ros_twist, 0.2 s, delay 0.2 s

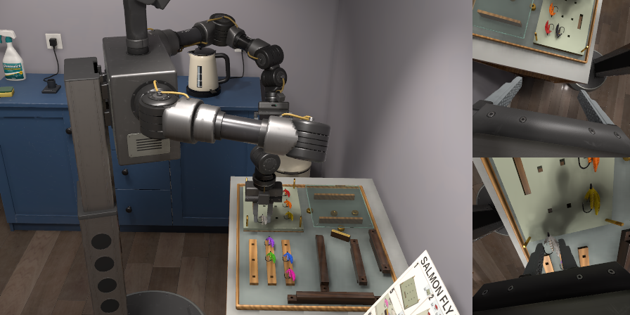R 373 -221 883, 0 0 -100, 96 -28 0, 29. L 528 148 973, -12 -43 -90, -96 27 0, 110. Base. Camera -81 -1517 1850, 24 84 -48, 96 -26 1

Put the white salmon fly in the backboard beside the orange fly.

right_twist: {linear: {x: 0.114, y: 0.151, z: 0.001}, angular: {x: 0.00, y: 0.00, z: 0.00}}
right_gripper: {position: 0.026}
left_twist: {linear: {x: 0.000, y: 0.000, z: 0.000}, angular: {x: 0.00, y: 0.00, z: 0.00}}
left_gripper: {position: 0.110}
cmd_vel: {linear: {x: 0.000, y: 0.000}, angular: {z: 0.00}}
